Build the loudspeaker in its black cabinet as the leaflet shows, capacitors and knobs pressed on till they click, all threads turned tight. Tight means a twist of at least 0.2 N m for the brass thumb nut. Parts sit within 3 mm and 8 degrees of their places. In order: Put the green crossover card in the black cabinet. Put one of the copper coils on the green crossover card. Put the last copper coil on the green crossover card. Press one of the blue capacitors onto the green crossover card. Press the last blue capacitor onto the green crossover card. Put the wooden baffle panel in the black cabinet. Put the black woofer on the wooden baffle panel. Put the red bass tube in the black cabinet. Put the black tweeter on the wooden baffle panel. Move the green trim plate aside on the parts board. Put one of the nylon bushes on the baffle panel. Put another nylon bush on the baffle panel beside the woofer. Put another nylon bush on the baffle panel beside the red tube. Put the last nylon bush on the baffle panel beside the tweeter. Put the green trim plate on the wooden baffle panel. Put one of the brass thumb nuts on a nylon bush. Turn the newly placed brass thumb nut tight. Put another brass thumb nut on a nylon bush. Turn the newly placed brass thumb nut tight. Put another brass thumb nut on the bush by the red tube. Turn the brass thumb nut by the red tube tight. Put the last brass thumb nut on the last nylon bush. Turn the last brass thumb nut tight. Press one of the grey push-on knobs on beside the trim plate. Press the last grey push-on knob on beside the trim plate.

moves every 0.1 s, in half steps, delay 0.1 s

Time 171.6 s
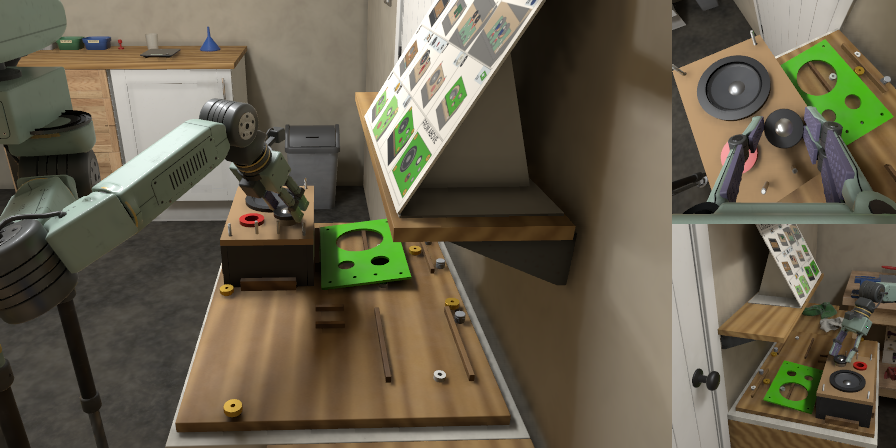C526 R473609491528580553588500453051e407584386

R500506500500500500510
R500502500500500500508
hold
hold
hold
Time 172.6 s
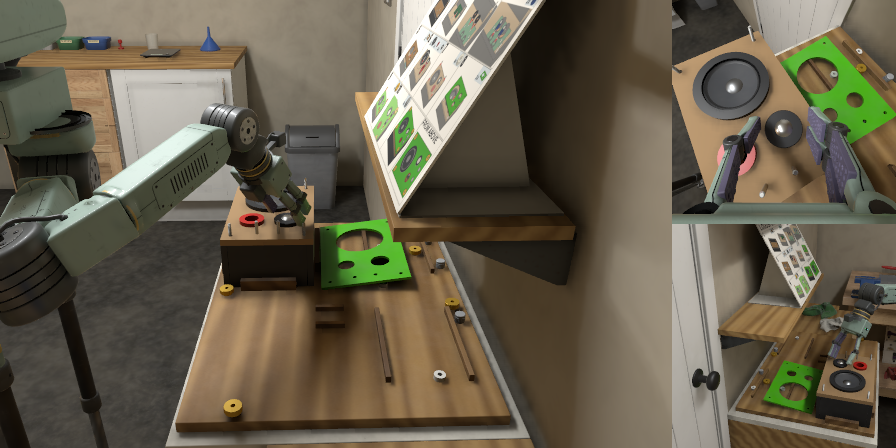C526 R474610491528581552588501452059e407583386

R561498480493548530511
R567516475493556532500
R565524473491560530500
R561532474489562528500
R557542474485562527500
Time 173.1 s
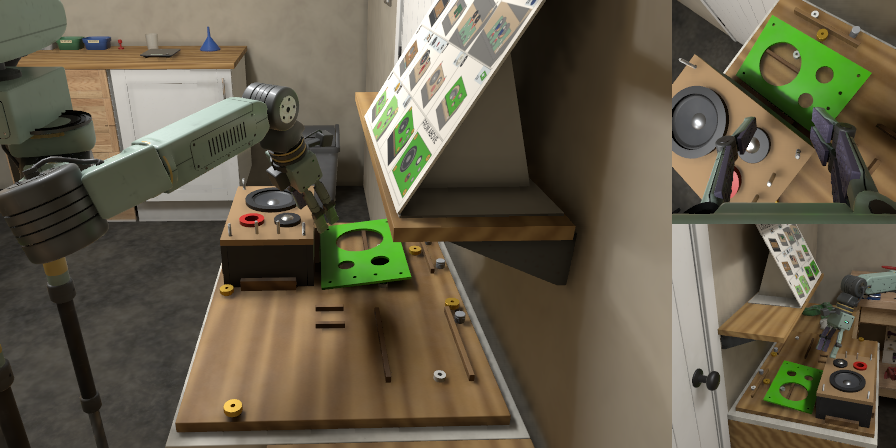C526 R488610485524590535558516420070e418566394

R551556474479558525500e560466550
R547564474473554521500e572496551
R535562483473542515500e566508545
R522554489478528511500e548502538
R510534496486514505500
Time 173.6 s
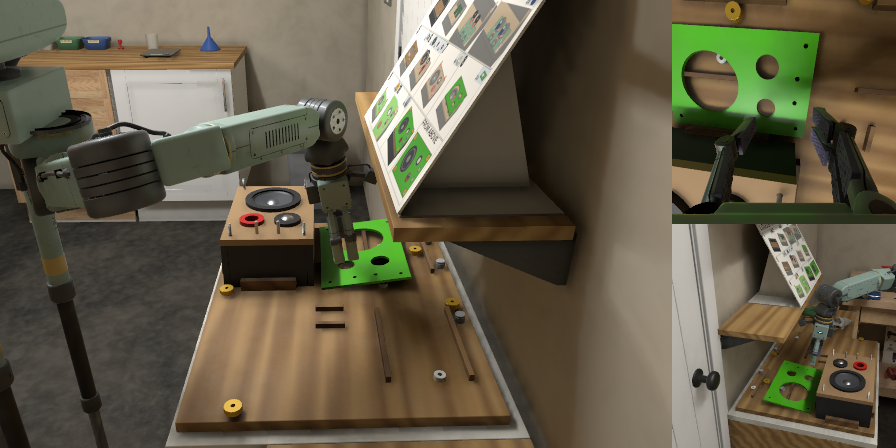C526 R501624479515599507510506401070e433561406

R502518498
hold
R498504500
R500502500
hold
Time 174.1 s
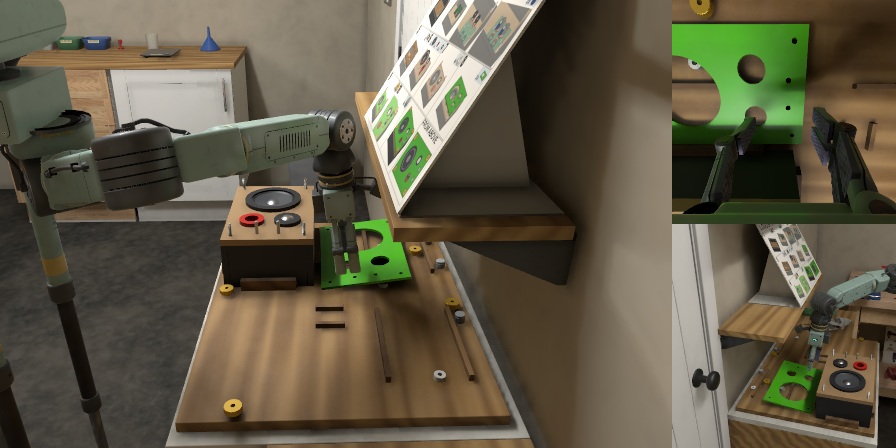C526 R502629478513599501504500400070e437560409

hold
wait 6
R500522500
R500542500500498500500
R500544500
R500530500
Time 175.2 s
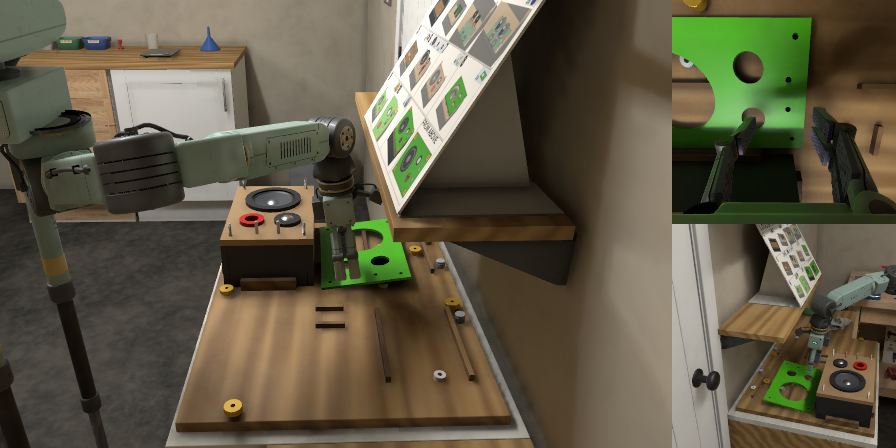C526 R502633478513599501504500400070e437562409

R500514500
hold
R500500500
R500500500500500500460
R500500500500500500460
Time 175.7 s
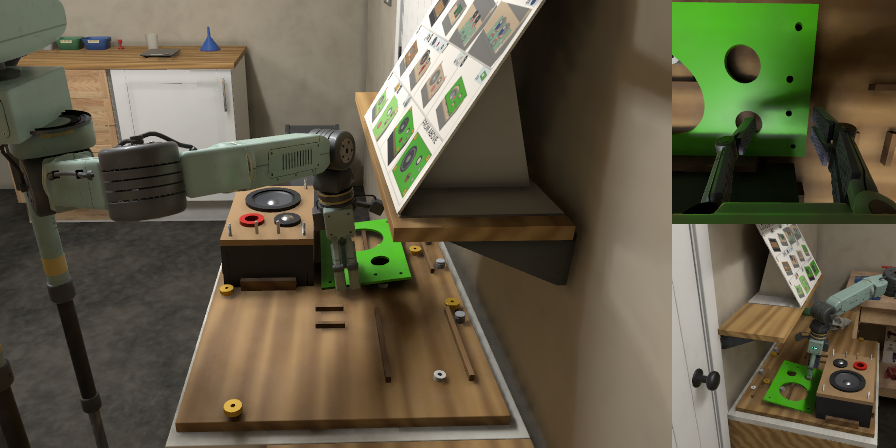C526 R502637478513599501505500400070e438564408

R500500500500500500460
R500500500500500500460
R500500500500500500490
R500500500500500500490
R500496500500500500490
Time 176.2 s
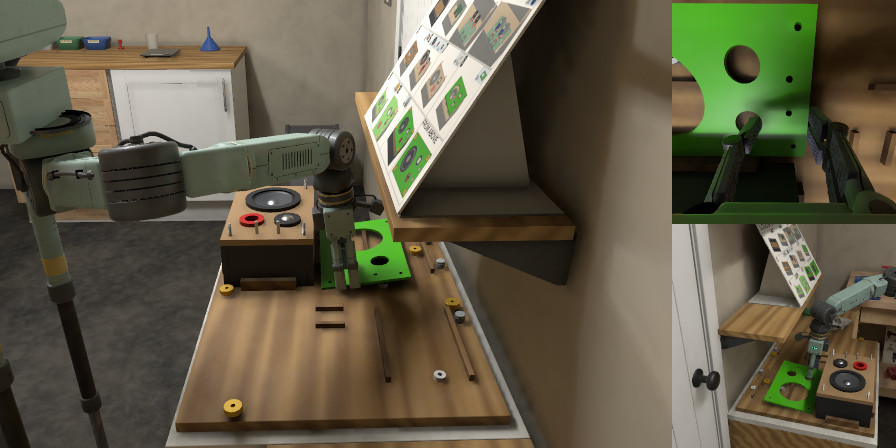C526 R502637478513599501505500400060e438564408

R500480494504502498500
R499460484508504494500
R499442466514508491500
R498436450518512491500
R495440436520514495500
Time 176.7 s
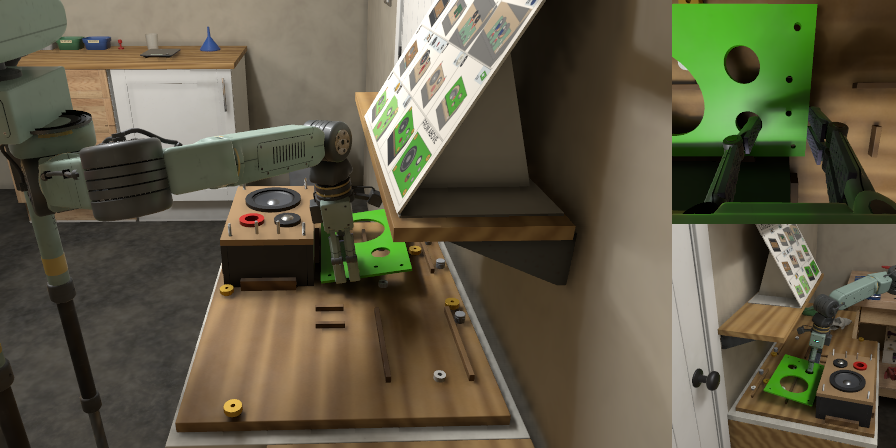C526 R502630475516599505501505400059e432562404

R493446426518514497500
R493452416514512499500
R488462410510510504500
R484474403506506506500
R482482401502502508500
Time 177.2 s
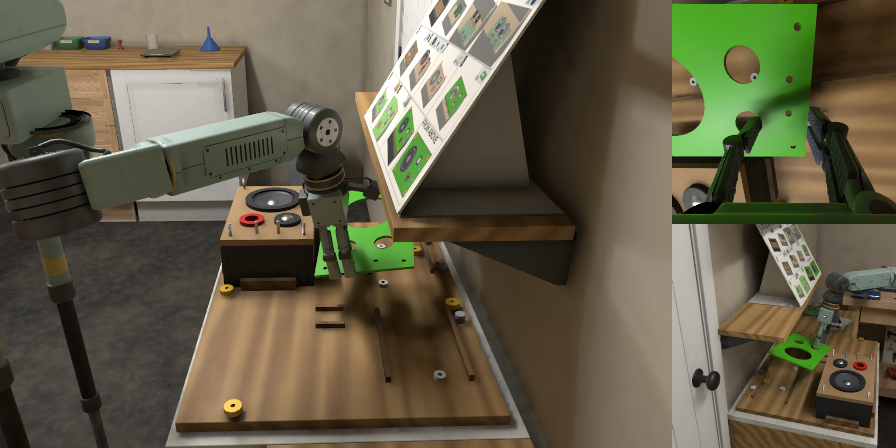C526 R500617455519597516491518402059e414563393

R484488399498498510500
R488494396496494512500
R494504396495490514500
R498514396493488514500
R504532406488486510500
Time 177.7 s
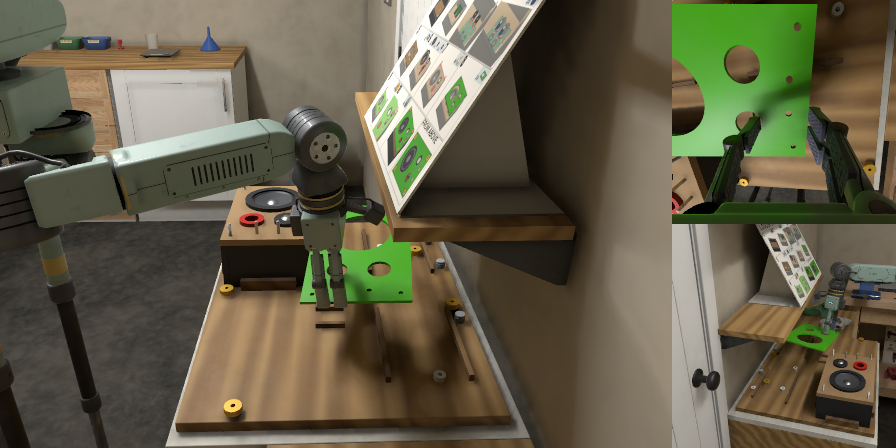C526 R497614428509598516493516402059e406565389

R507548420486486509500
R508562440484488507500
R508568462484490503500
R505560482486494501500
R502540496492496498500
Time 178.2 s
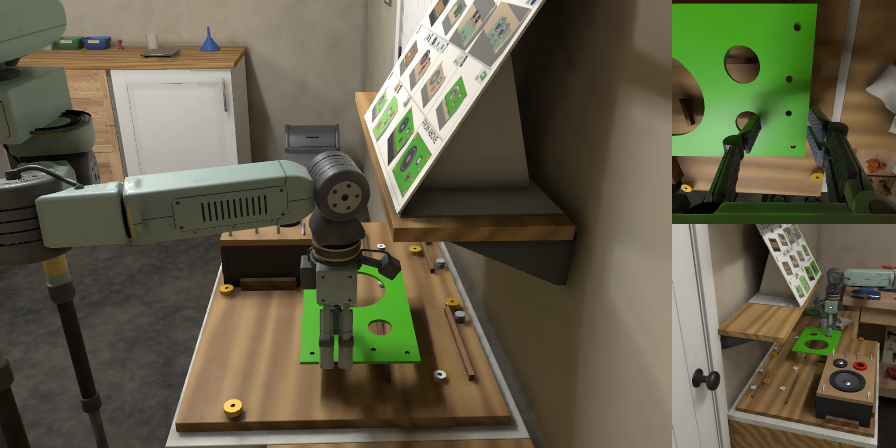C526 R498627409500600504503504400059e409569389

R500522500
R500506500500500500500
hold
R502498500502500500500
hold
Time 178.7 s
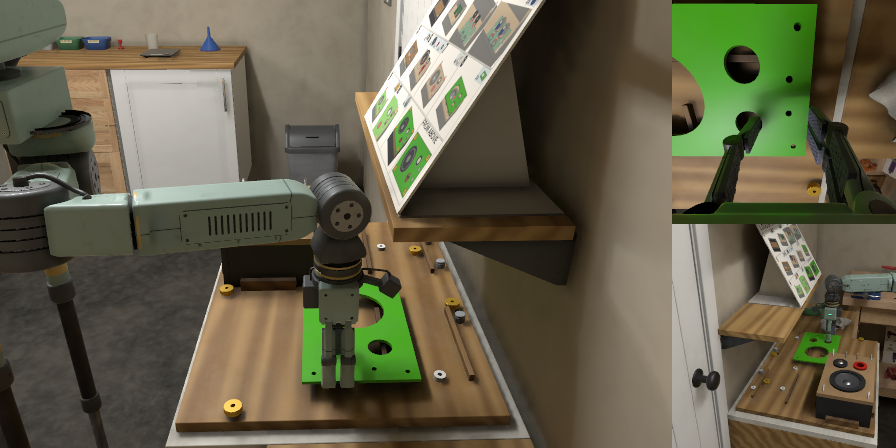C526 R498633408499600500504500400059e410570389

hold
hold
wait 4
R498508502
R496516502502502498500
R498514500
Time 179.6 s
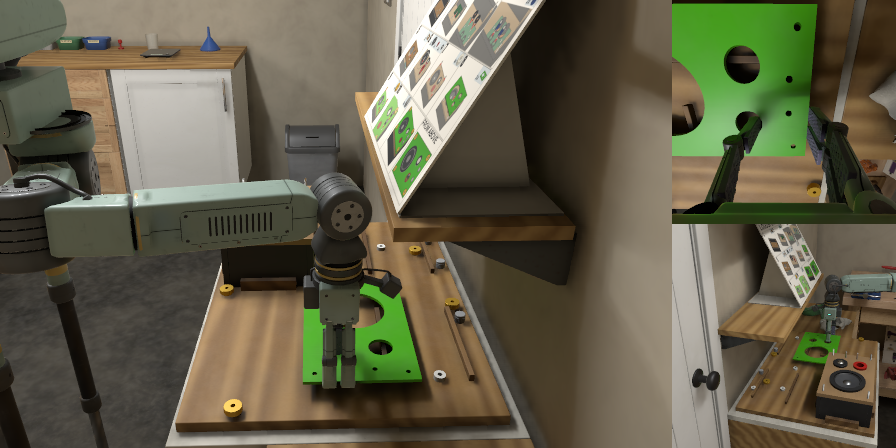C526 R498634408500600500505500400059e410571389

R498508498500502500510
R500504500500500500507
hold
hold
R502498500500500498500
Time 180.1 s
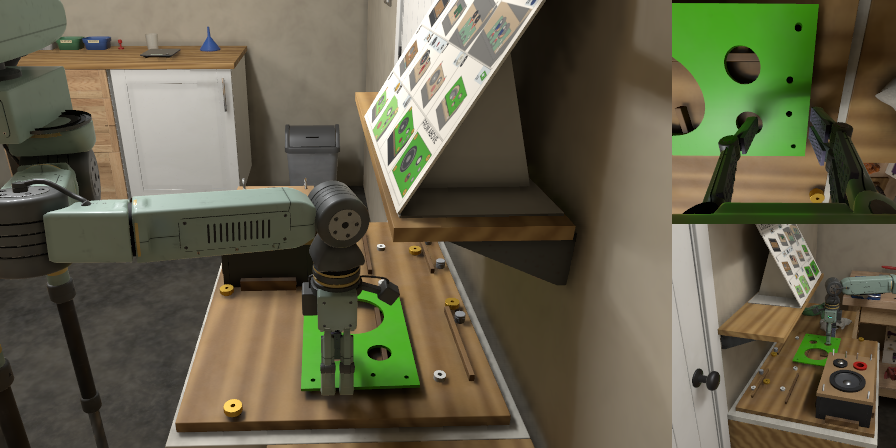C526 R498636408500600500504500400067e409572389

R508484502498500492500
R520472501497500486500
R542472502497502478500
R564480503495502470462e504508500
R572490505493502466500
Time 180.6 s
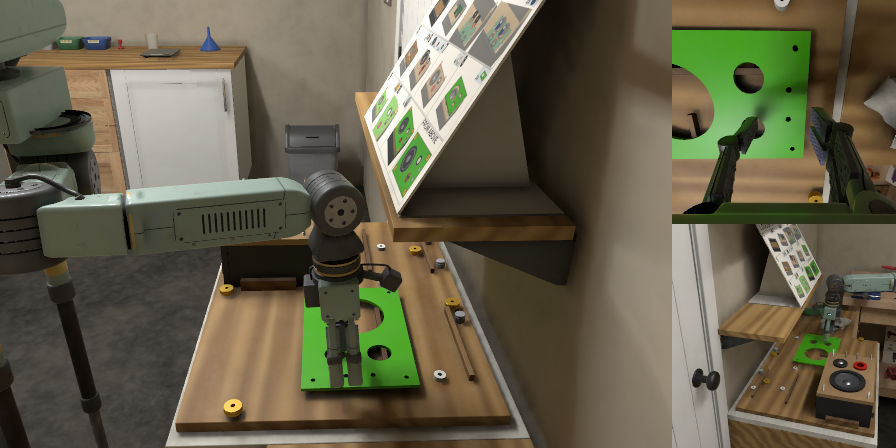C526 R502632408510599499503498400067e408570389

R574492505493502464500
R576494505495500464500
R576496505495500464500
R576498505495502464500
R578500507495502464500
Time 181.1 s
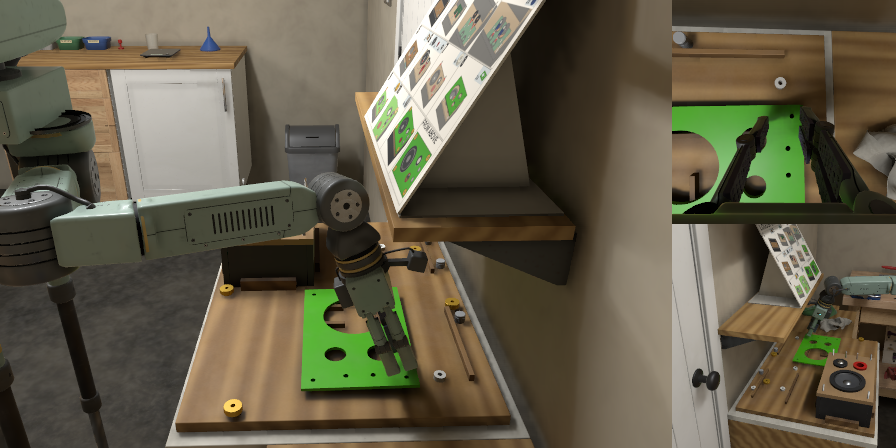C526 R522630409539592493500492400035e411574389

R566506505495502470500
R548512502495500478500
R524512501498500488500
R508508502
R502504500
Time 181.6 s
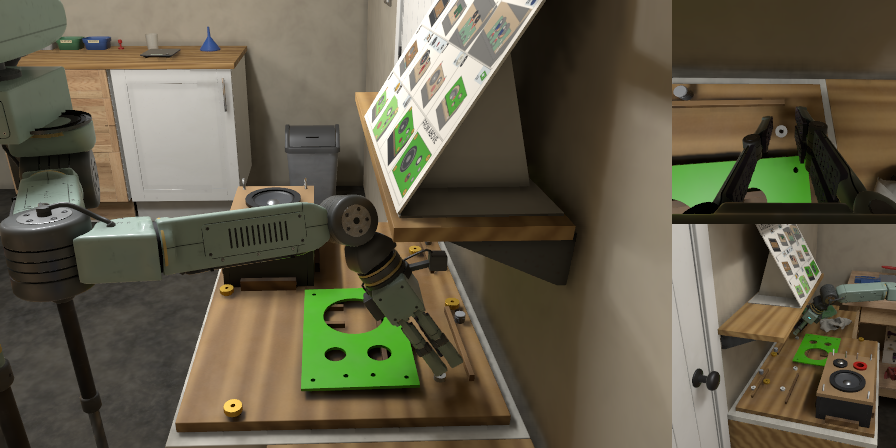C526 R536631410558581489497489401029e415579390

R500504500
hold
hold
hold
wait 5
R502512500500500510500
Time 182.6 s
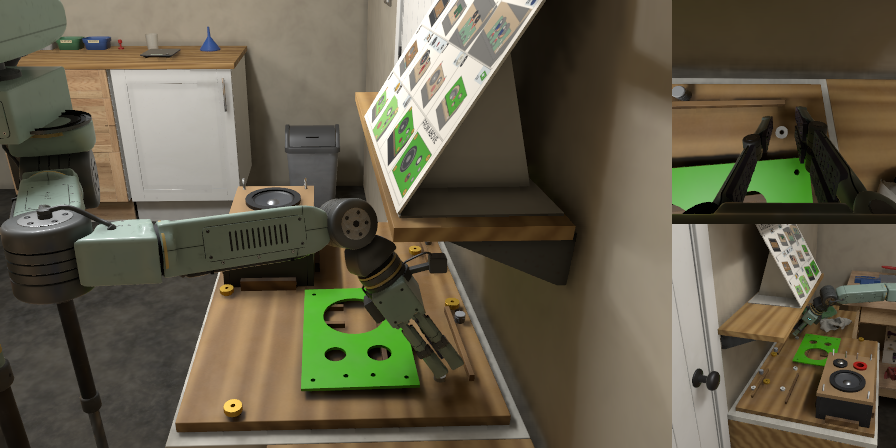C526 R536632410558581489497489401029e415580390

R504524500503500520500
R504526502503500518500
R500520502
R500510500500500502500
R500504500
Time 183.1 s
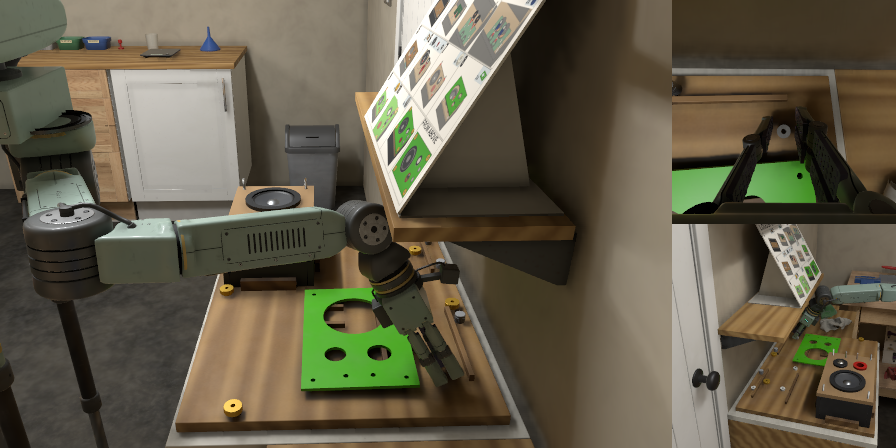C526 R537637410549586490498490401029e420580392

hold
R500500500500500500472
hold
hold
hold
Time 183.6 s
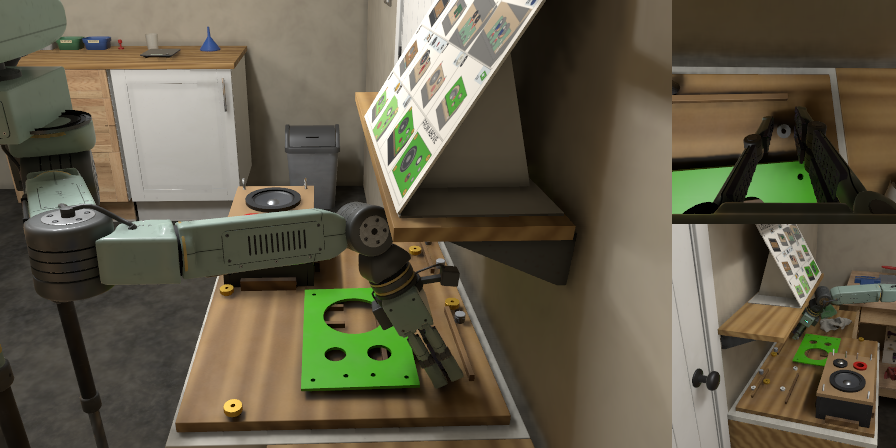C526 R537637410549587490498490401021e420580392

hold
hold
R498496500
R488478506500500494500
R475458515499500486500
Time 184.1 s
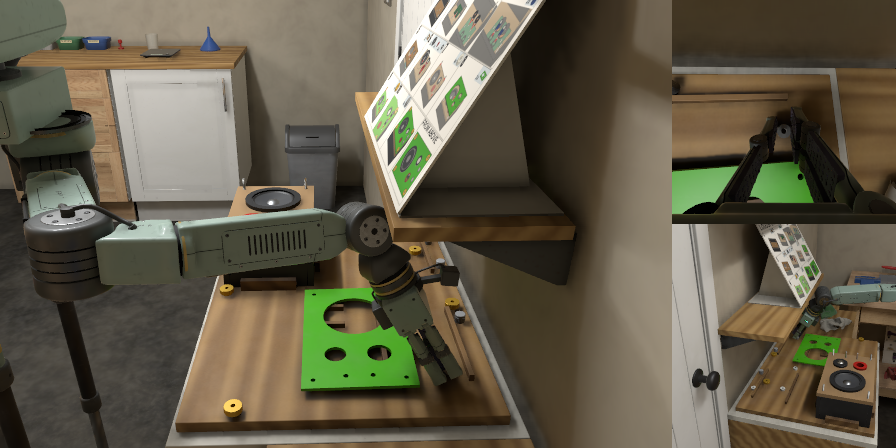C526 R537637410549587490498490401017e420580392

R455444534499500484500
R440442550500500488500
R431446565502500492500
R429454571502500496500
R429460579502500498500
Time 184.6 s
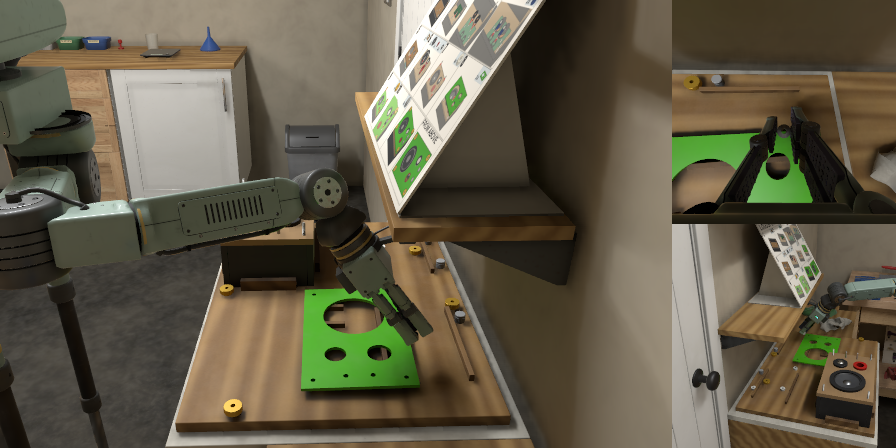C526 R525624420559580490497490401017e407574388

R431466583
R437470583
R439470586500500504500
R443470588500500508500
R448468592500500510500
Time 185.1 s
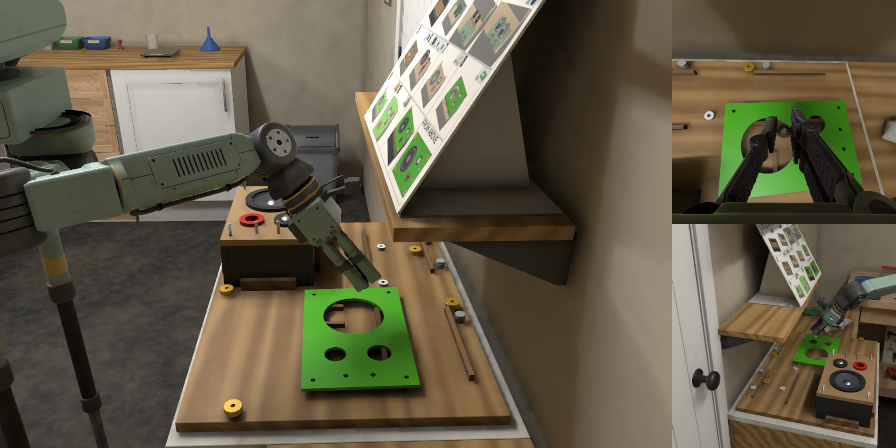C526 R507614442560579490496490401017e402565388

R450466594500500510500
R452466594500500510500e555488524
R450468596500498510500e561494528
R448472596500498508500e569498533
R446478594500500506500e572496539
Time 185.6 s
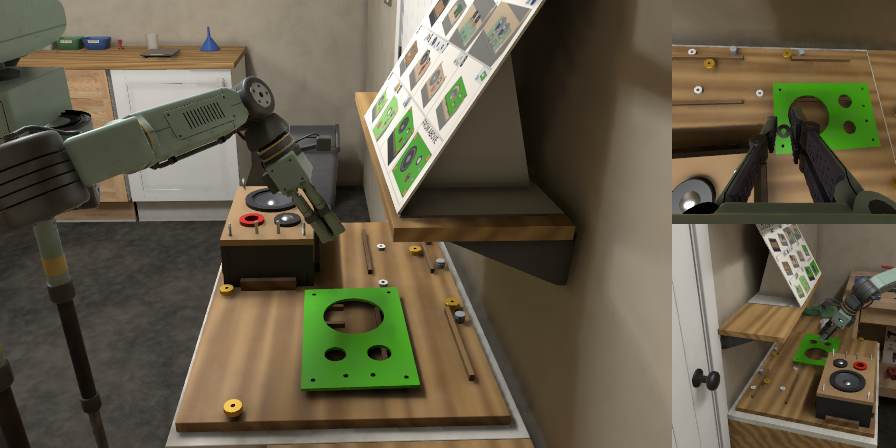C526 R493606466554584490498490401017e414558395

R444484594500500506500e570484547
R440490596500500506500e568474557
R438494595e577490563
R436498593500500504500e577492569
R438500591
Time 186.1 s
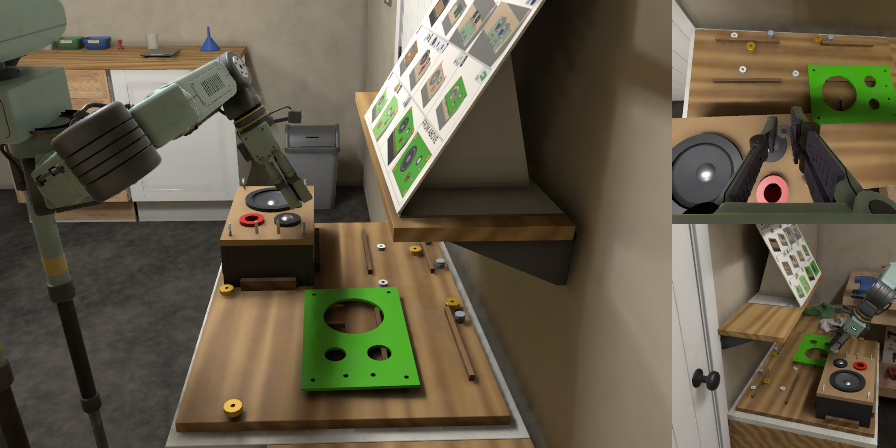C526 R478602491551586490498490401017e432554408

R437500589
R434500591e560474598
R435500589e564492604
R436502591e552482610
R434502591e539474619
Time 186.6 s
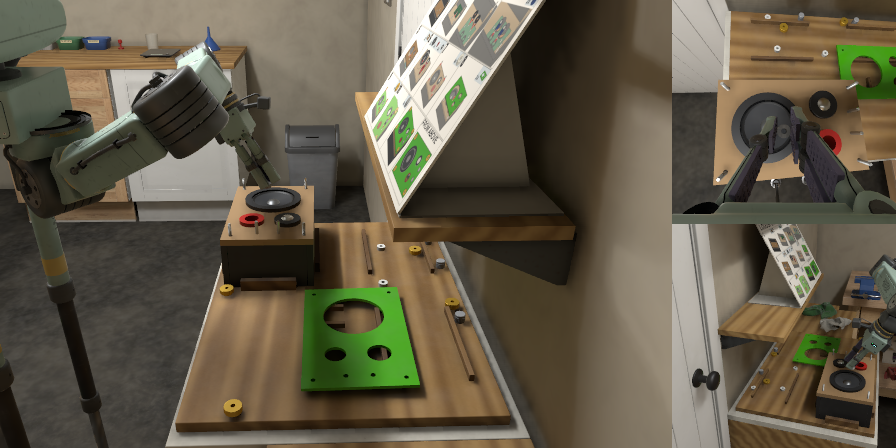C526 R461602514550586490498489401017e448548432

R437504585e541496616
R454512564e534512591
R474520539e520510555
R487514519e509504524
Re502500506
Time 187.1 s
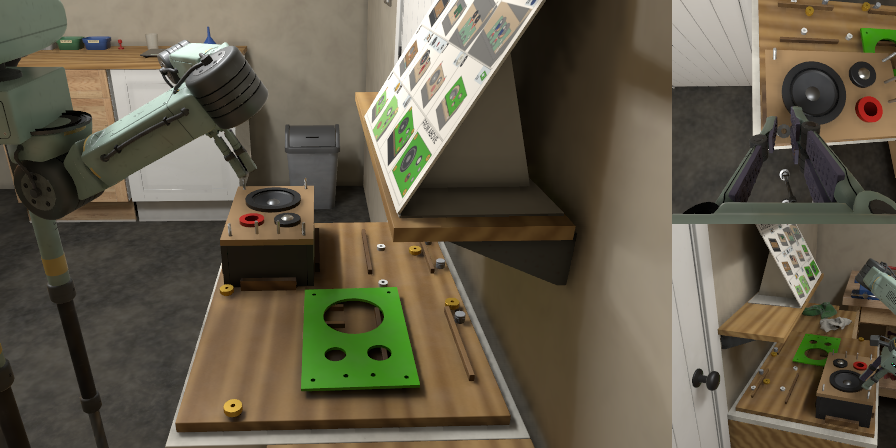C526 R447604533549586490498489401017e457546458

hold
hold
hold
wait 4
R500502500500500502500
R500504500
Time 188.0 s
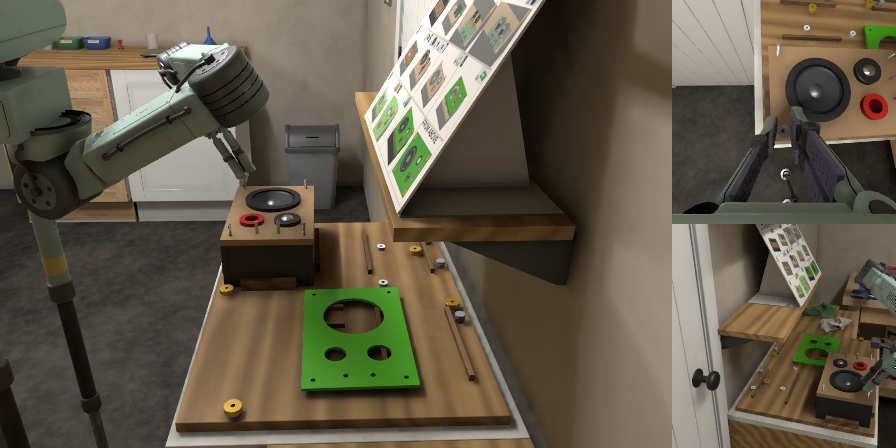C526 R447605533549586490498490401017e457546459

R502504500
R502504500
R500506500
R500506500
R500506500
